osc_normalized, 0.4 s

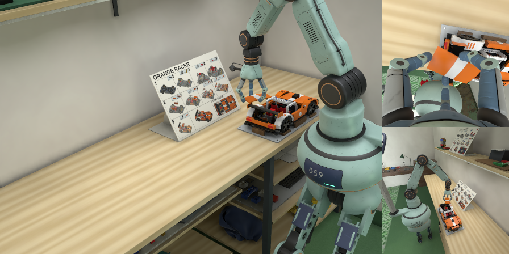R -87 -416 160, 0 1 -100, -94 35 1, 62, tips 0 -38 146, 34 20 147, -34 20 146. Base. Camera 1339 641 928, -63 -63 -45, -69 72 -5

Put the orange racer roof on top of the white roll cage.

[-0.415, 0.051, -0.005, -0.014, 0.017, -0.813, 0.35, 0.000, 0.000, 0.000, 0.000, 0.000, 0.000, 0.000, 0.000, 0.000, 0.000, 0.000, 0.000]
